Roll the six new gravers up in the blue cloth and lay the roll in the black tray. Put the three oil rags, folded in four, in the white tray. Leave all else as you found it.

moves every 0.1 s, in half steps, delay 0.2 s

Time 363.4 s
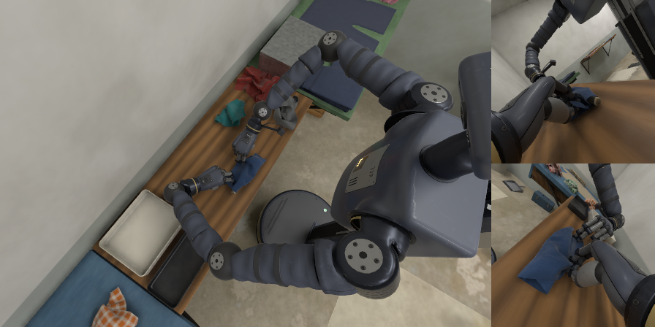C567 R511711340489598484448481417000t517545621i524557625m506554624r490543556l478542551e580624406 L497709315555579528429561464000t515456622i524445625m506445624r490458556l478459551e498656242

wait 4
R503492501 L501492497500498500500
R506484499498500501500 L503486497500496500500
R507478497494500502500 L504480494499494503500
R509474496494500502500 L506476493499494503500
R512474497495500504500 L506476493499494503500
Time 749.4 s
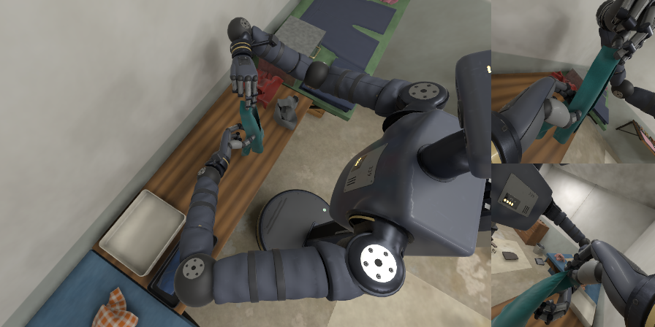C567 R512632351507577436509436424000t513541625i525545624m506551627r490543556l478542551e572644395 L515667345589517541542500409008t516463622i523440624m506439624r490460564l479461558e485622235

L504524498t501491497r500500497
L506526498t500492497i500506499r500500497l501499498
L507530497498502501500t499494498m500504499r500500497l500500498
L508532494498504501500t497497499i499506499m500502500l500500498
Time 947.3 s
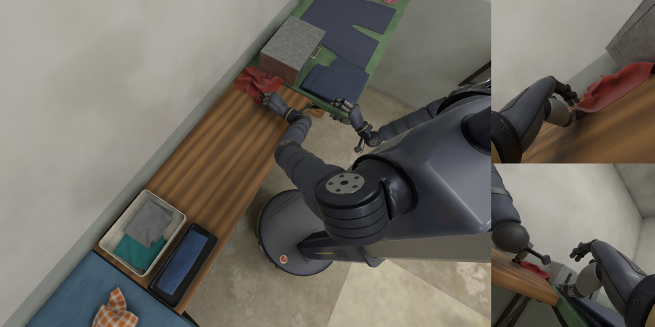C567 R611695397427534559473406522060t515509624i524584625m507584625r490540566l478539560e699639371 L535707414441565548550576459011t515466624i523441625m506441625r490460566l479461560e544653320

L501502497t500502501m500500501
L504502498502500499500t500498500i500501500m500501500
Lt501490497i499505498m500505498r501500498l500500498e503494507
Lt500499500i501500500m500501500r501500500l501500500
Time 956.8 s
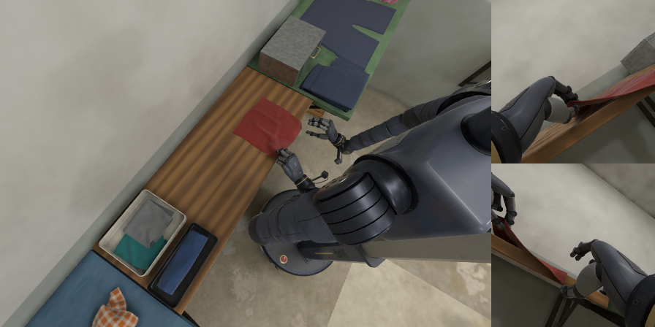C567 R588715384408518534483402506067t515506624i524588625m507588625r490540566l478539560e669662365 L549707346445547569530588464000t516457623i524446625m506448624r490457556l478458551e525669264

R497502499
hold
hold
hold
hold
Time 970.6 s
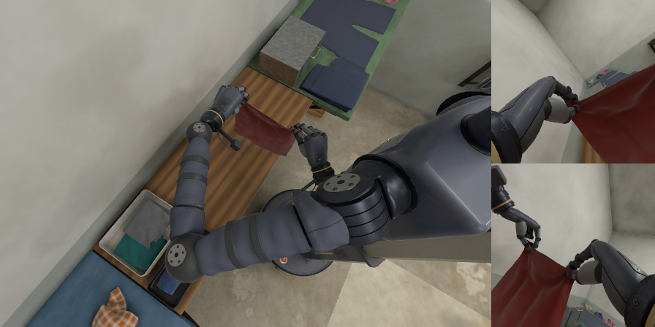C567 R550648340462534586486406531000t514541625i521549625m508550626r490543556l478542551e643674325 L507646365537571560463571440000t516457623i523446625m506448624r490457556l478458551e479621245

hold
hold
hold
hold
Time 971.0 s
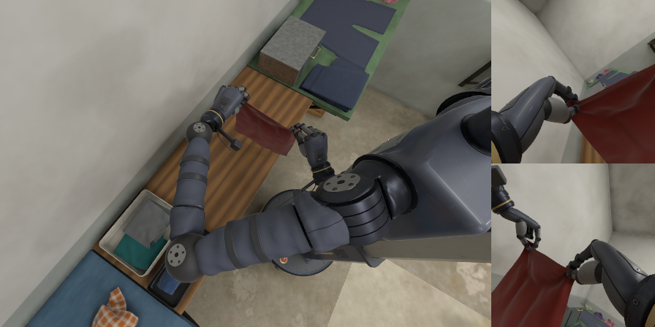C567 R550648340462534586486406531000t514541625i521549625m508550626r490543556l478542551e643674325 L507646365537571560463571440000t516457623i523446625m506448624r490457556l478458551e479621245

hold
hold
hold
hold
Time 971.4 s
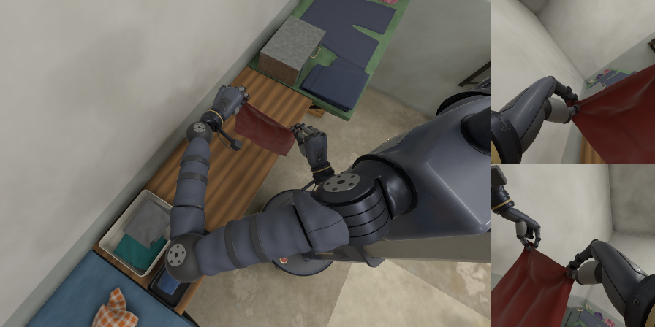C567 R550648340462534586486406531000t514541625i521549625m508550626r490543556l478542551e643674325 L507646365537571560463571440000t516457623i523446625m506448624r490457556l478458551e479621245

hold
hold
hold
hold
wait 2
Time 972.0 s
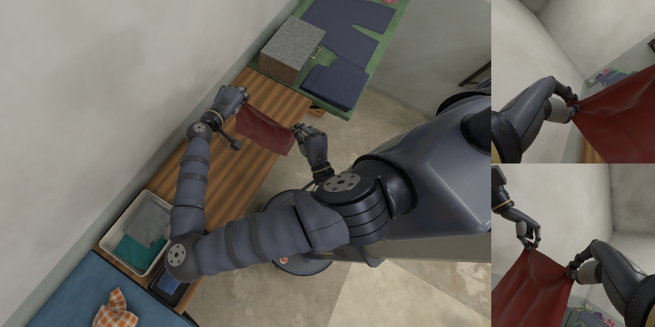C567 R550648340462534586486406531000t514541625i521549625m508550626r490543556l478542551e643674325 L507646365537571560463571440000t516457623i523446625m506448624r490457556l478458551e479621245

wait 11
R501510502 L501514502
R503522501 L502528504
R503528503e504500509 L502536506
R505530507 L505538507
R507528510 L507534510
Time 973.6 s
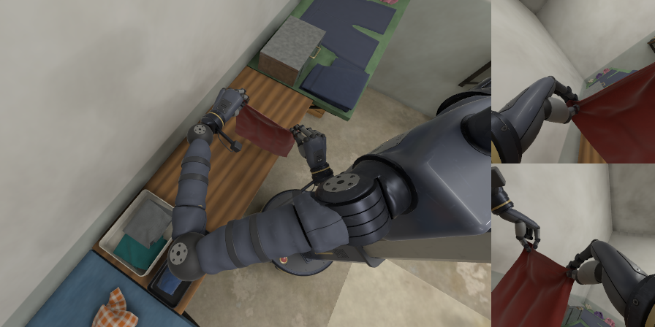C567 R550652340462534586486406531000t514541625i521549625m508550626r490543556l478542551e644674326 L508651366537571560463571440000t516457623i523446625m506448624r490457556l478458551e480624246

R510524513 L511526515
R513522520 L513522520
R518522527 L515518526
R519520529 L517518530
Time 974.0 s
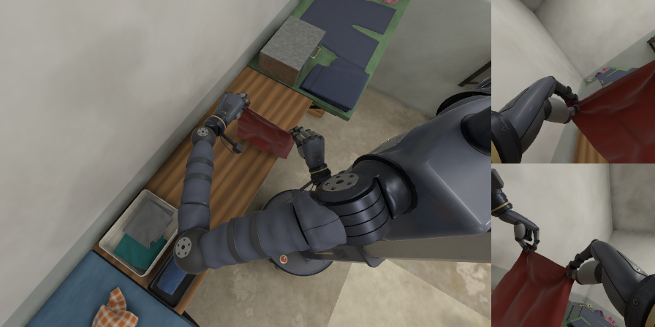C567 R552658343462534586486406531000t514541625i521549625m508550626r490543556l478542551e647674329 L510658369537571560463571440000t516457623i523446625m506448624r490457556l478458551e482629249

R516518528 L516520528
R515518526 L515518526
R517518525e517498523 L517518525
R517518525e517496523 L517518525
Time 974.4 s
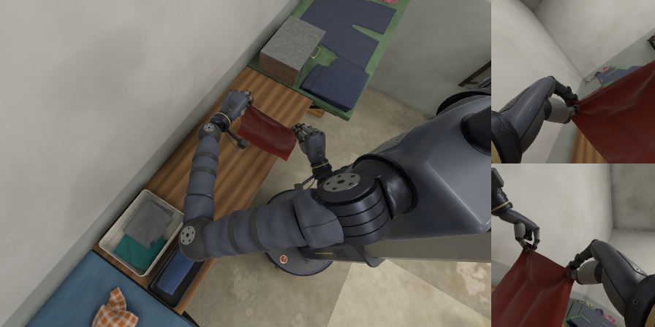C567 R556662350462534586486406531000t514541625i521549625m508550626r490543556l478542551e652673333 L513662375537571560463571440000t516457623i523446625m506448624r490457556l478458551e483633256

R517518525e517496519 L515518526
R517520525 L515518526
R515520524 L515520524
R515520524 L515520524
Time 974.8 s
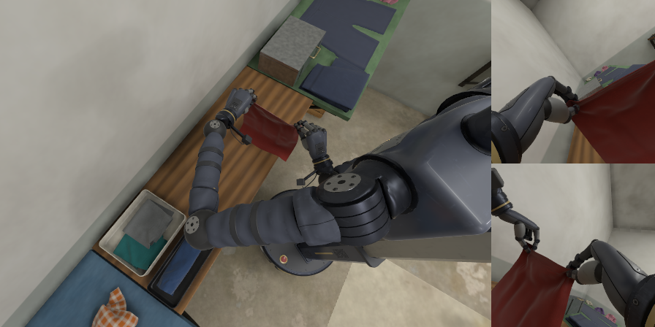C567 R559666356462534586486406531000t514541625i521549625m508550626r490543556l478542551e656673338 L517667381537571560463571440000t516457623i523446625m506448624r490457556l478458551e484637262

R517520523 L515520524
R517520523 L517520525
R515522524 L515522524
R515522524 L514522522
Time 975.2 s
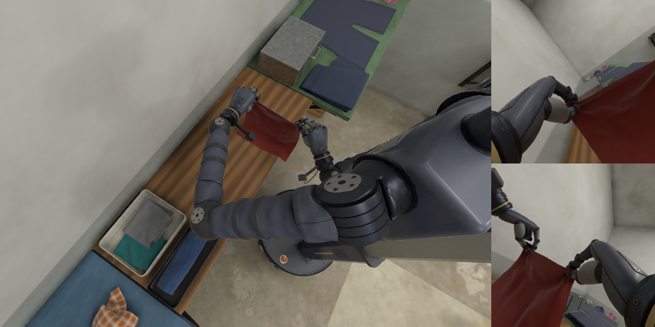C567 R563671361462534586486406531000t514541625i521549625m508550626r490543556l478542551e660672341 L520671387537571560463571440000t516457623i523446625m506448624r490457556l478458551e487641267

R514524522 L514524522
R515526520 L514526522
R515530520e508494514 L514530522
R514532522e506494515 L513532520
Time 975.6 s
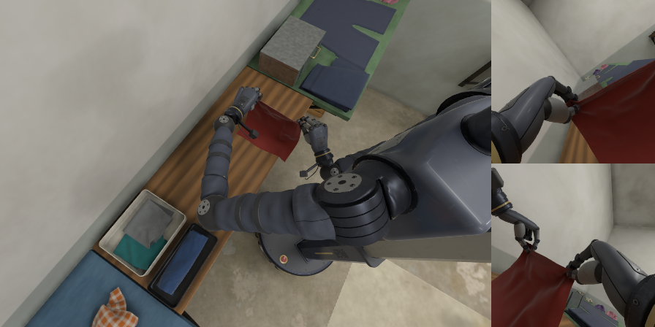C567 R566676366462534586486406531000t514541625i521549625m508550626r490543556l478542551e663671344 L523677392537571560463571440000t516457623i523446625m506448624r490457556l478458551e490645273

R513532520e507496510 L513532520
R511528515 L512528517
R509522511 L507522512
hold
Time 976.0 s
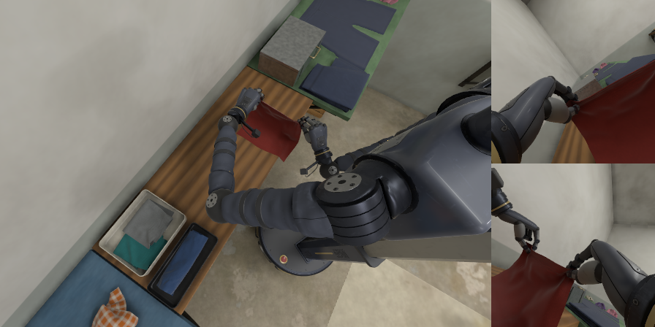C567 R568683371462534586486406531000t514541625i521549625m508550626r490543556l478542551e665670346 L526684396537571560463571440000t516457623i523446625m506448624r490457556l478458551e495649278

L500502500
R499500498
hold
hold
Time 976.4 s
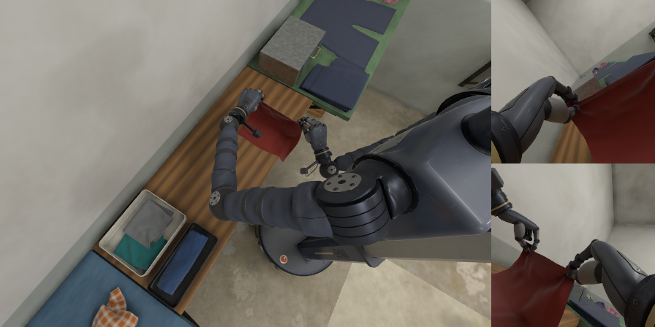C567 R569685371462534586486406531000t514541625i521549625m508550626r490543556l478542551e665669346 L526685397537571560463571440000t516457623i523446625m506448624r490457556l478458551e496650279

hold
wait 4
R497504493 L495504493
R491508484498500501500 L491508484
R485512476 L486512478
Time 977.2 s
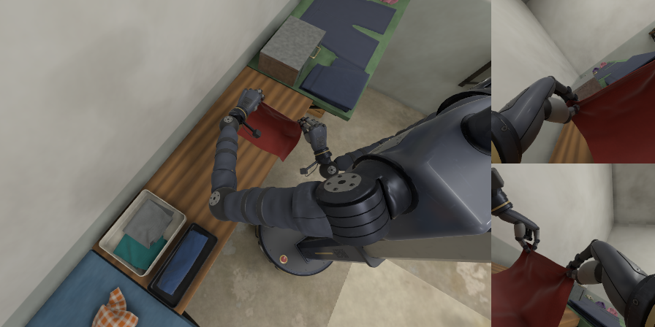C567 R568685371462534586486406531000t514541625i521549625m508550626r490543556l478542551e664670346 L526685396537571560463571440000t516457623i523446625m506448624r490457556l478458551e496650278

R484514472499500498500 L482512473
R484514472499500498500 L482514473
R485516474497500499500 L485516476
R486516478 L486516478
